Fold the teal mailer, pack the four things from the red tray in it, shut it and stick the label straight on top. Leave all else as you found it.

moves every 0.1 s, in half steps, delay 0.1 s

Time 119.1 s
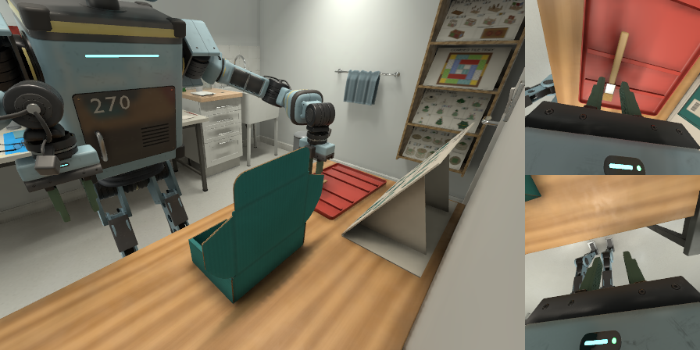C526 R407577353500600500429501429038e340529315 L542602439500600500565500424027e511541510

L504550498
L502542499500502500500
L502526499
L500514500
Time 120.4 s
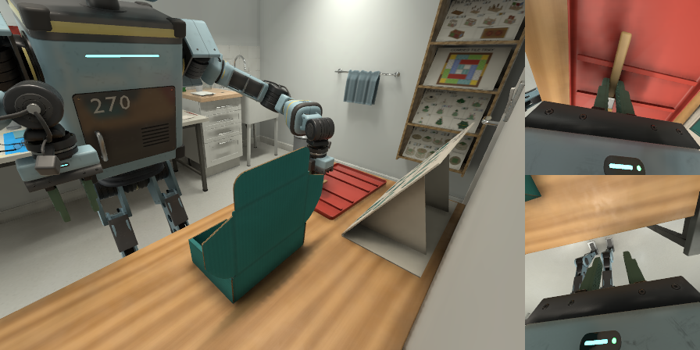C526 R407577353500600500429501429038e340529315 L542612439500600500564500423013e510545508

L498438496
L491412482497498499500
L476410463496498497500
L461434433495496494500
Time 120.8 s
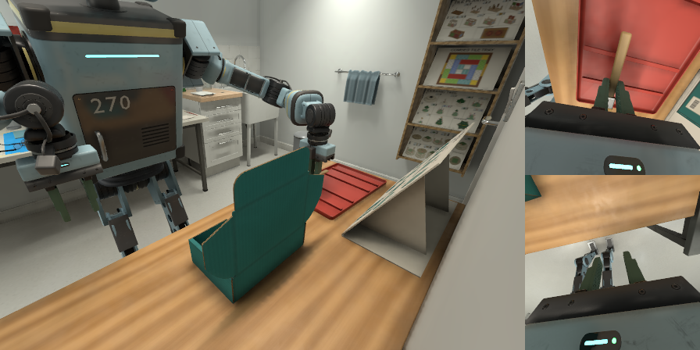C526 R407577353500600500429501429038e340529315 L540596435502600499565498424013e512539508

L447464406492494493500
L439482394489494492500
L439486394491494491500e502524425
L437488395491494491500e498522418
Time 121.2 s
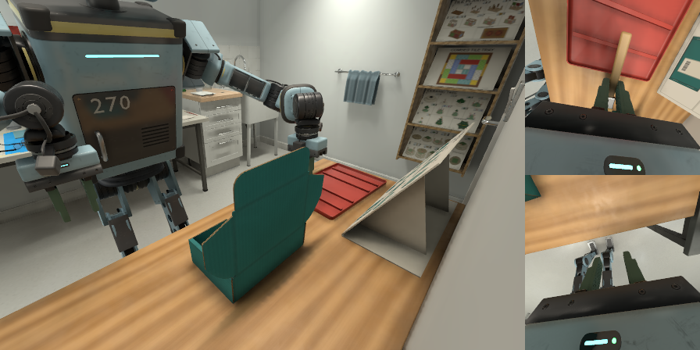C526 R407577353500600500429500429038e340529315 L528590414508599493568489427013e513544494

L435490396491494491500e493522412
L432492398492496493500
L432494398493498495500
L428498400495498496500
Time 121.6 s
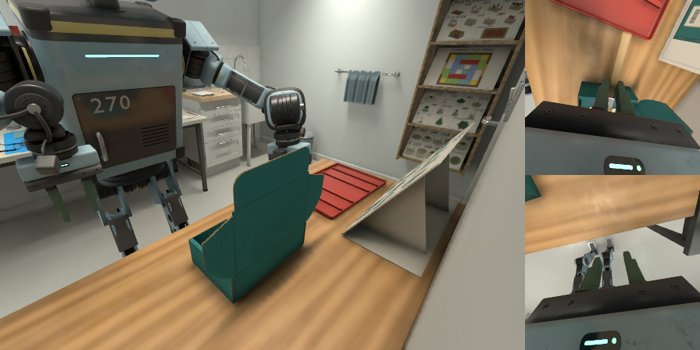C526 R407577353500600500429500429038e340529315 L516589395513598488569482430013e512548480

L427498403496498497500
L424500404e466504403
L424502404e461498403
L423502407499500498500e453496405
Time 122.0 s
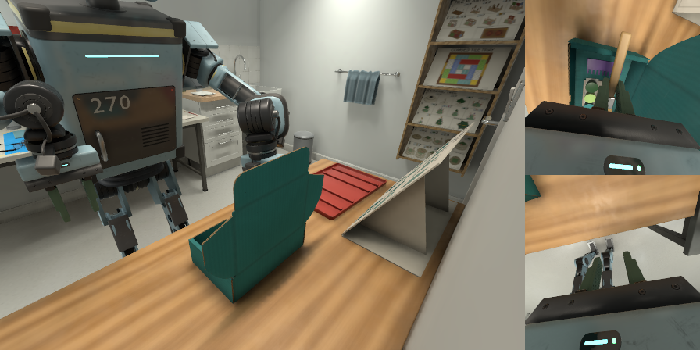C526 R407577353500600500429500429038e340529315 L498589371514598486570480431013e503551453

L428502413e451496413
L454500445497500499500e466496448
L484502481
hold
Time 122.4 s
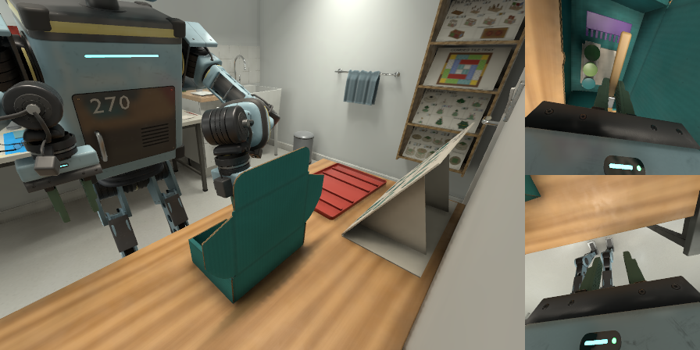C526 R407577353501600500429501429038e340529315 L488589358515598486570479432013e496550440

hold
hold
hold
L504538498
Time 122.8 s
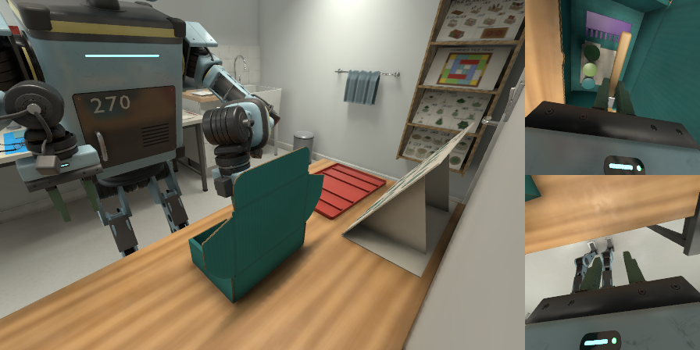C526 R407577353500600500429501429038e340529315 L488589359515598485570479432013e496550441

L505576497
L505592497
L506580495e486522503
L504558495
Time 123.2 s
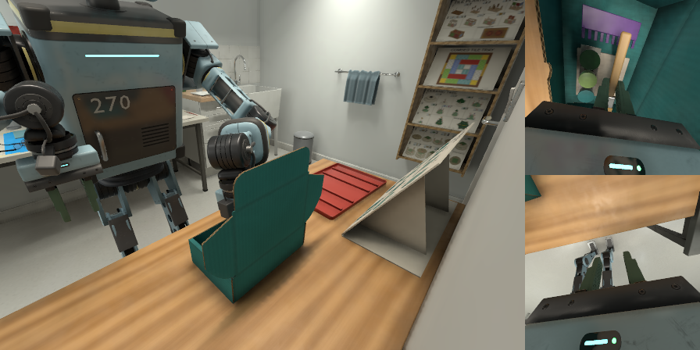C526 R407577353500600500429501429038e340529315 L489604358515598486570480432013e493555442

L504534498
L502516499
L500508500500500500514
hold
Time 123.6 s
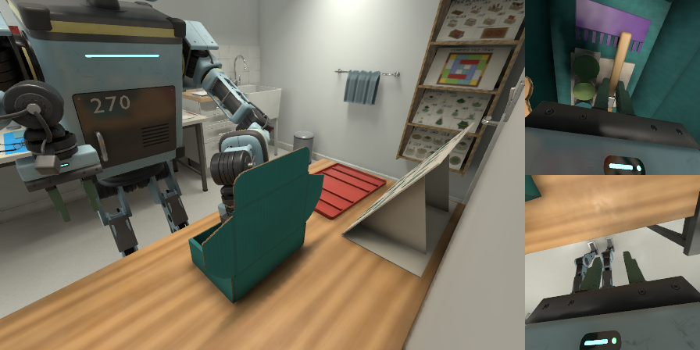C526 R407577353500600500429501429038e340529315 L490611358515598485570479432013e492557442

L500500500
hold
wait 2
R521496489501486493500 L497460504
R541490479500472487500 L495418507
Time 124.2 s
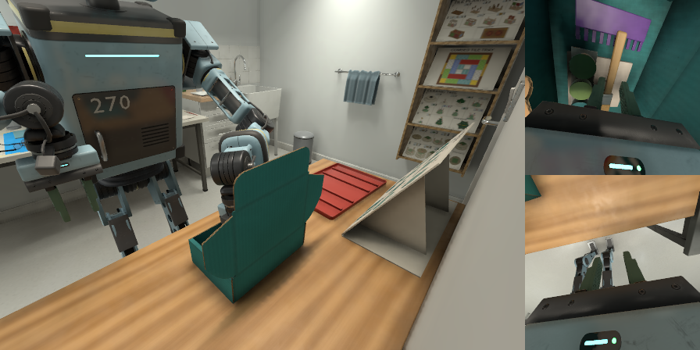C526 R407577353501600501430501428038e340529315 L489610358515598486570479431027e492556442

R550488474500466482500 L497396511500510500500e530464502
R549490477500464482500 L499404521502526499500e537462510
R548490475500464482500 L507422530502548499500e542464525
R546488476500466482500 L512444537503568501500
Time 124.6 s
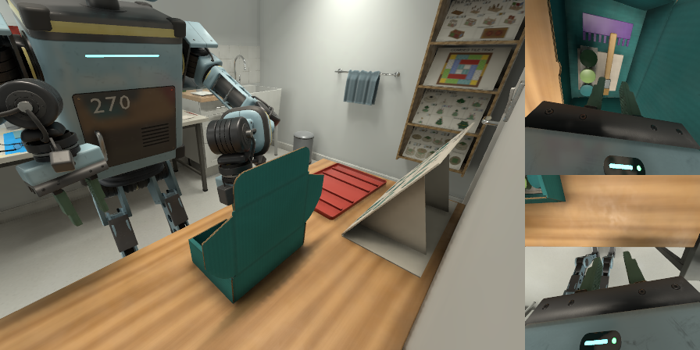C526 R417574348513599502451508413038e340528314 L489590361513598484560479423027e500549445

R544488477500466482500 L517462538504578500500
R544490477500466482500 L517470538504580500503
R544490477500466482500 L517474536504578503500
R543492478500464482500 L516474535504578503500
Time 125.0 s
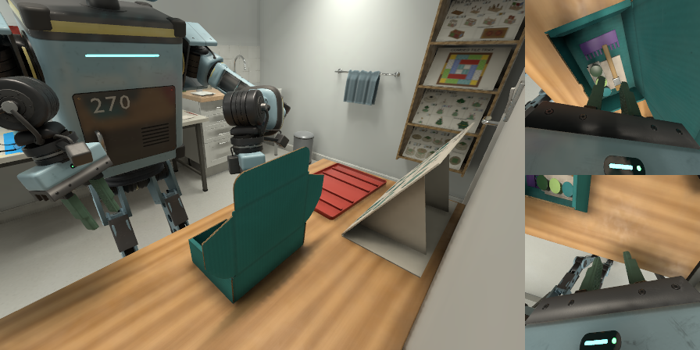C526 R426572343523597506473513405038e341527314 L492582368505598481516480403027e506545452

R544492480501464484500 L517474534503578501500
R543490478501466484500 L518474536502578499500e526470529
R543490478500466482500 L522474534501578497500e524468528
R543490478500466482500 L525472532498578496500
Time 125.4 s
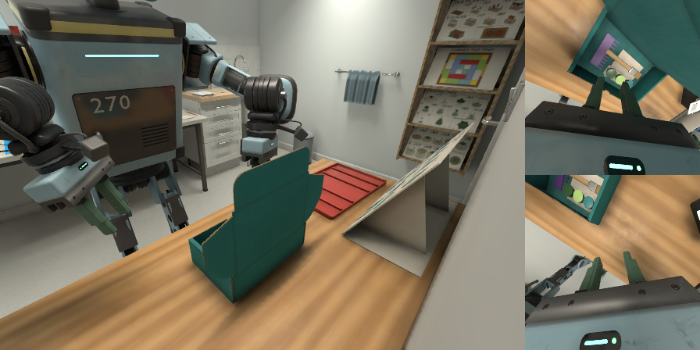C526 R437570338534593515504515401038e343528314 L496576377493598483454482413030e513538461

R544490477502466481500 L529470526495576496500
R544492477502466481500 L533472521491576496503
R544490477500464482500 L538470517487576493500
R544490477500464482497 L540470513484576490500
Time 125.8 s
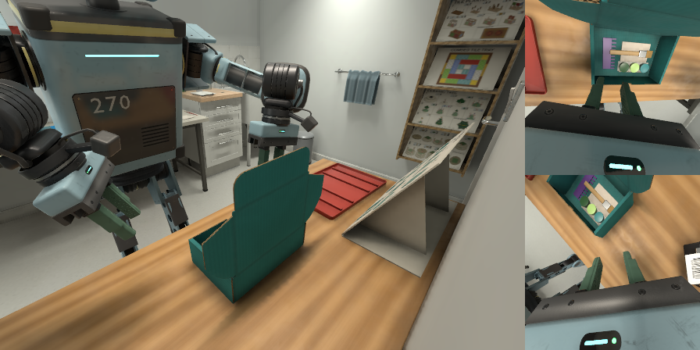C526 R445568334540588524527513405038e346529314 L501570382487598484417481447033e515535465

R546490476500466482500 L539472509482576491500
R548492475500466482500 L540472508482576491500
R553492472501468484500 L540472508482576491500
R556496469499470485500 L540474508482576491503
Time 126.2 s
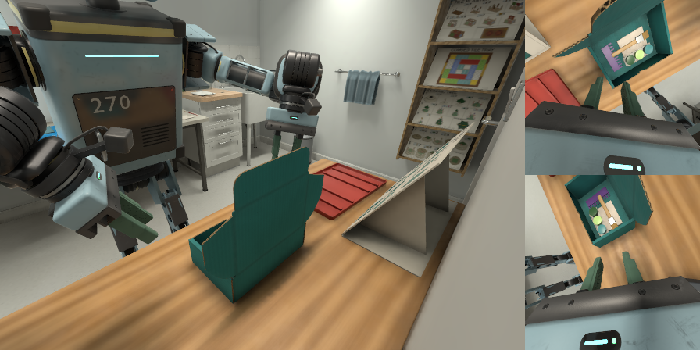C526 R456566328544582536555507417035e358532315 L511563384483596479402484509033e518530471

R558502468498476488500e563498508 L545476504482576491500
R558504468500482491500e566494511 L552478496482572491500
R554508470499490494500e566496515 L561492471486560494500
R551512472500494496500e561496518 L570508448488546495500
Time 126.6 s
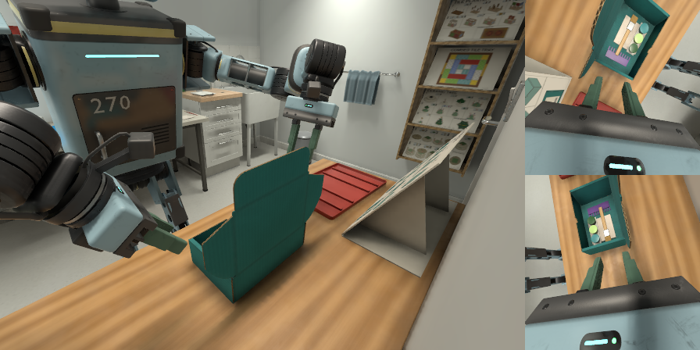C526 R469566322543579544569502427035e372531318 L522559384476594477420495560036e518527467

R534512478 L551512456494530497500
R515508490 L521508480
hold
hold
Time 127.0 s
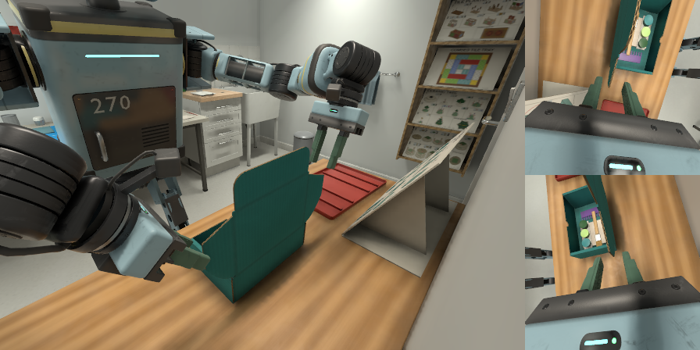C526 R475568318543578544570502429035e378531320 L530560377473594478432498573036e516524459

hold
R499502498
hold
R499500498 L502502499
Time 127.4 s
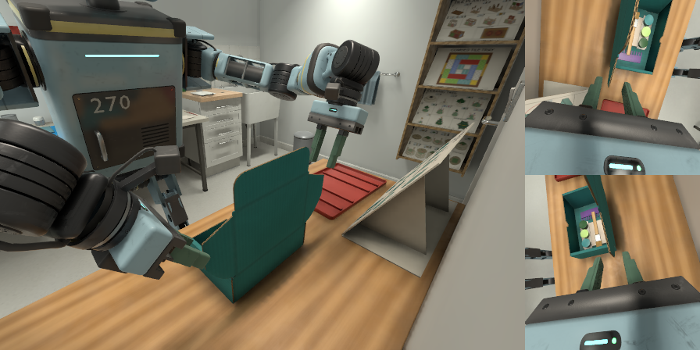C526 R474568318544578544570501428035e378531320 L530560377474594478432498573036e516525459

hold
hold
hold
R507516510500500500495 L494520492499500498494
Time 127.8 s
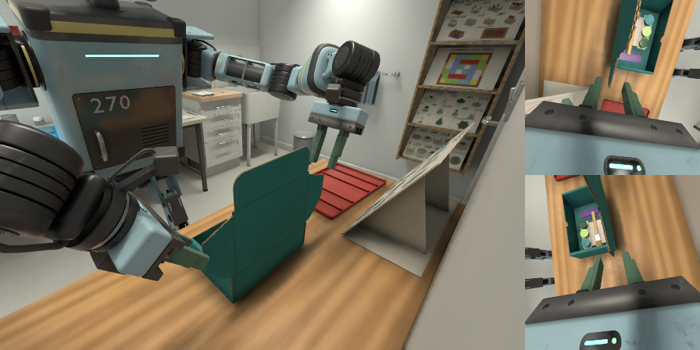C526 R474568318544578544570501428035e378531320 L530561377474594478431498573036e516525459

R515534521499500498489 L488540486499500498488
R520544526 L486552482
R518538522 L487546484499502498500
R512522514 L491528491
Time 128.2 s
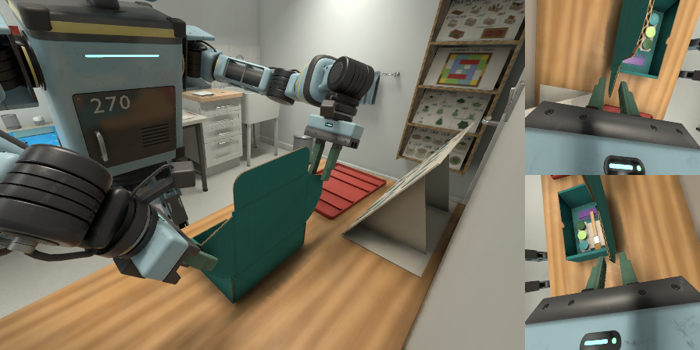C526 R478575322544578544570501428024e380535322 L528570374475594477432500573024e515529458

R503508505 L496510497
hold
R500500500500500500476 L500500500498500501476
hold
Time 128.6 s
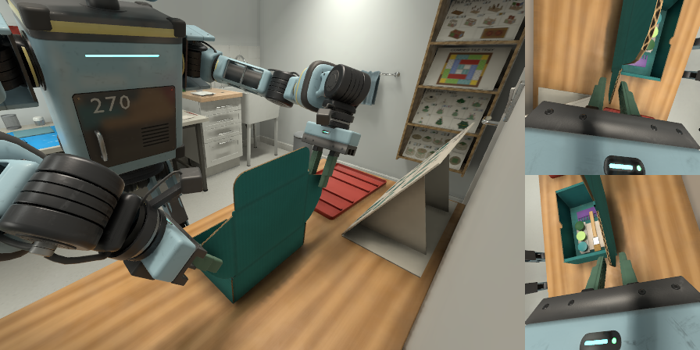C526 R478576323544578544570501428024e380535323 L527571373475594477432500573020e514530458

R500500500
hold
hold
hold
hold
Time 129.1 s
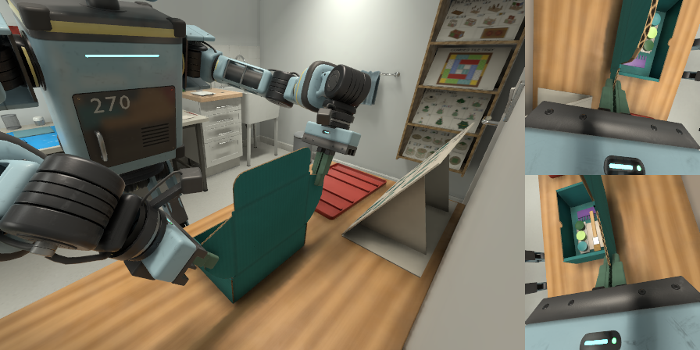C526 R478576323545578543570500428002e380535322 L527571373475594477432500573002e514530458

hold
R498498501
R499498503 L503498501
R499498503500500500500
hold
L500500500
